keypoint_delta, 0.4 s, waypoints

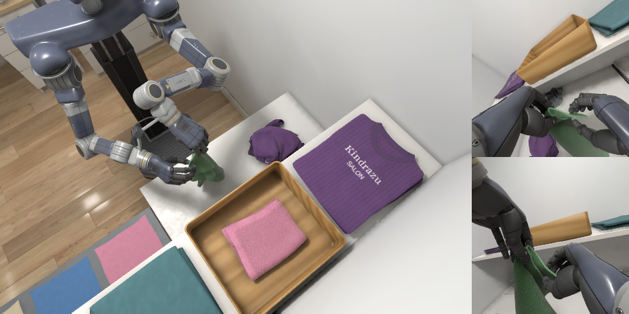R -155 924 338, 88 42 22, 41 -43 -81, 14, tips 16 34 123, 21 62 125, 4 64 124, -13 63 122, -28 64 109. L -135 872 369, 15 99 -9, -81 17 56, 0, tips 16 -42 122, 22 -59 126, 4 -57 125, -13 -52 122, -28 -54 110. Base. Camera 1286, 0 93 37, 100 0 0

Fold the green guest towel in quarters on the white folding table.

R500500500t500500500i500499500m500498500r500498500l500499500 L500500500504499498496500503t501485494i499512495m501505498r500500500 B500500500
